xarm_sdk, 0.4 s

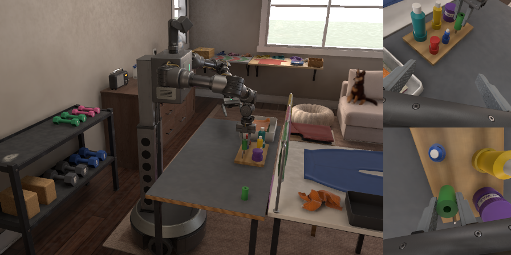R 519 -147 95, 0 0 -100, 99 -14 0, 31. L 434 113 179, 32 -71 -63, -91 -41 0, 107. Base. Camera 524 -2008 906, -16 92 -36, 98 18 1
right.set_servo_cartesian([519.0, -147.3, 94.8, -179.7, 0.2, 81.8])
right.set_gripper_position(241)
left.set_servo_cartesian([434.2, 112.8, 179.1, -179.8, -50.8, -66.1])
left.set_gripper_position(830)
base.move(0.0, 0.0, 0.0)

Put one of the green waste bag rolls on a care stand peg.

right.set_servo_cartesian([518.7, -147.3, 73.5, -179.8, 0.2, 81.9])
right.set_gripper_position(211)
left.set_servo_cartesian([434.2, 112.7, 179.1, -179.7, -50.8, -66.1])
base.move(0.1, 0.0, 0.0)
